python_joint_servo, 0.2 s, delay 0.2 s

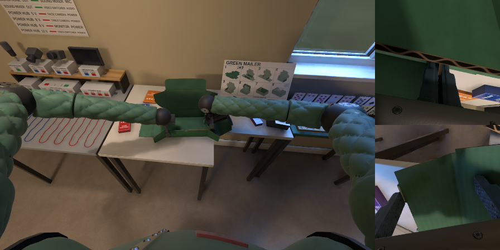R joints 65 36 -93 99 53 -104 65, 719 -205 40, 2 -51 -86, -3 86 -51, 95. L joints 75 38 -111 107 27 -64 97, 768 124 34, 60 2 -80, -4 100 0, 2. Torso joints 759. Base. Head 0 50. Camera 135 0 754, 64 0 -77, 0 -100 0
right.servo_j([1.133, 0.623, -1.617, 1.729, 0.927, -1.822, 1.128])
right.gripper.move(0.095)
left.servo_j([1.317, 0.660, -1.943, 1.874, 0.477, -1.119, 1.695])
left.gripper.move(0.002)
torso.move(0.759)
base.move(0.000, 0.000, 0.000)
head.move(-0.002, 0.872)

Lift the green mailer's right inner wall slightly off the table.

right.servo_j([1.192, 0.549, -1.738, 1.684, 0.924, -1.904, 1.180])
right.gripper.move(0.087)
left.servo_j([1.314, 0.659, -1.945, 1.868, 0.481, -1.113, 1.692])
left.gripper.move(0.000)
torso.move(0.757)
